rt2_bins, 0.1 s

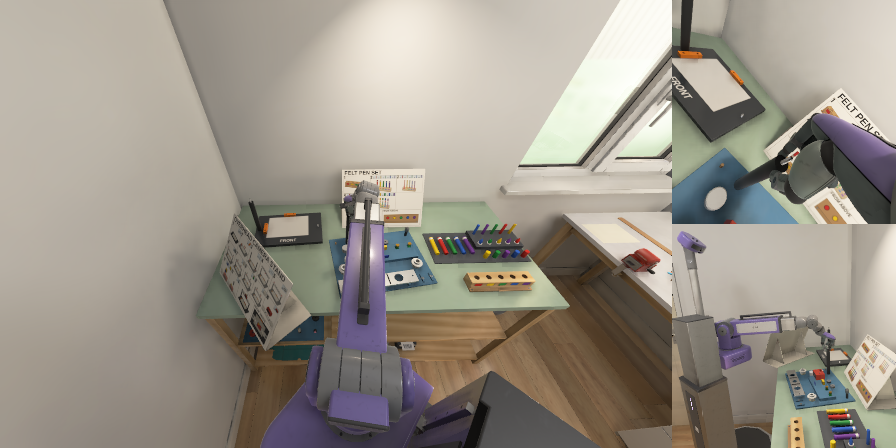R 462 -492 1007, 0 0 -100, 87 -49 0, 2, tips 15 30 122, 17 62 122, 7 32 76, -8 29 69, -17 30 59. Base. Head -49 44. Camera 10 107 1667, 48 -54 -69, -75 -66 0

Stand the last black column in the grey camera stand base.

0 128 128 134 128 128 128 255 128 128 128 128 128 128 128 128 127 128 128 127 129 129 127 128 128 128 128 128
